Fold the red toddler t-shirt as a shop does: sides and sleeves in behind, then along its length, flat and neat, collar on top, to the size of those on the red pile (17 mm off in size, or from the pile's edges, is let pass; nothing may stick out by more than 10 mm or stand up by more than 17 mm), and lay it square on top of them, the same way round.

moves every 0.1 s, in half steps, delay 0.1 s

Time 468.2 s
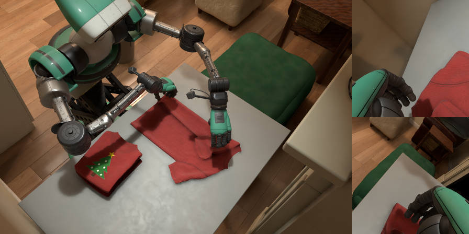C556 R497775467500600500565500576026t515527625i521567625m504568625r487568622l472570610e423734387 L549765410506600493494507600025t515474624i521433625m504433625r488433622l472430609e528735519

R465470451e445484478 L508480541
R462472450 L509478545502498502500
R462474450 L510478551
R465476451500502500500 L506478554502498502500
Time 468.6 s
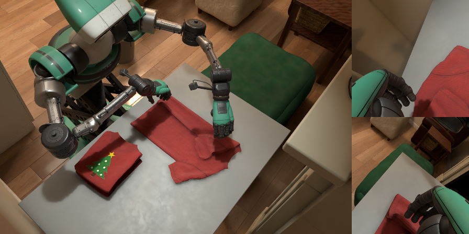C556 R490769457500600500565500576026t515527625i521567625m504568625r487568622l472570610e411732383 L551761419505600495492505600025t515474624i521433625m504433625r488433622l472430609e531733526

R469480453500504500500 L504480556502496500500
R473482451500506500500 L502480554500496500500
R477484450500506502500 L498482553500496502500
R480484448498506502500 L493484551
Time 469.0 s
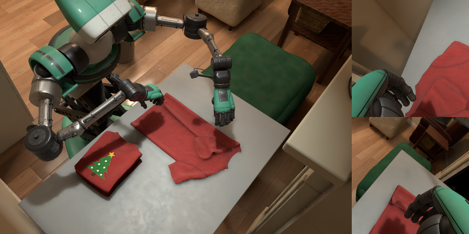C556 R483764445501600501567499574026t515527625i521567625m504568625r487568622l472570610e399732381 L551756431505600496489505599025t515474624i521433625m504433625r488433622l472430609e532733537

R482484448498506500500 L491488547502498502500
R484486447500506500500e456492499 L488490541
R488488447500506500500 L484492536502500502500e500492534
R490490447500506500500 L480494534502502504500
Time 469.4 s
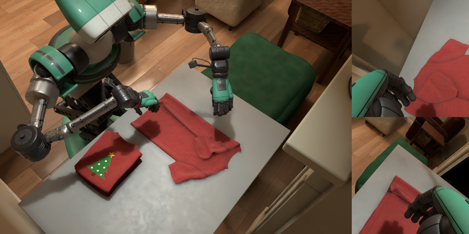C556 R480762436501600500570499571026t515527625i521567625m504568625r487568622l472570610e390731380 L549754439504600496488504599025t515474624i521433625m504433625r488433622l472430609e532732545

R491492451500506502500 L479494532502504504500
R493494452 L479496532502504504500
R493494454500504500500 L479496530502504502500
R493496456498504500500 L477498529504504504500
